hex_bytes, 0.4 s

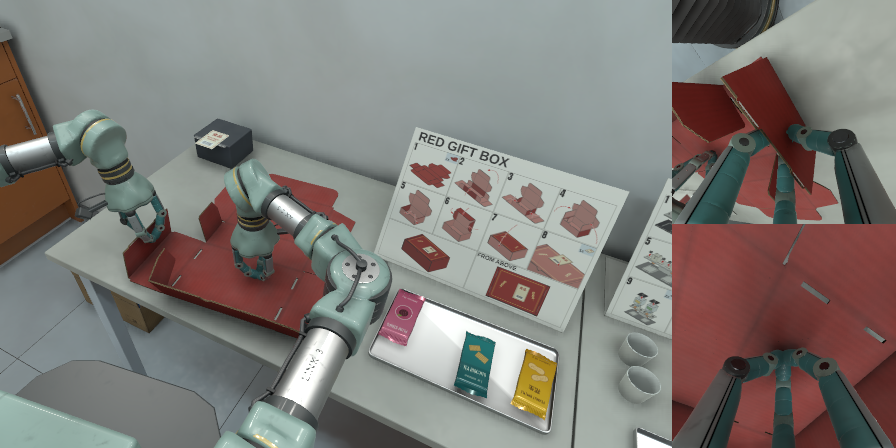R -123 730 637, 0 100 1, -29 1 -96, 0, tips 0 -7 145, 5 1 146, -5 2 146. L -353 685 691, 23 97 -8, -92 24 31, 0, tips 0 13 144, 4 0 145, -5 0 144. Base. Camera 746, 4 67 74, 100 -6 0

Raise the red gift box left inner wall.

800800800800800800A8D80080080080080080080080080080568069F6897EE809BD5800800800800800800800800800800800800
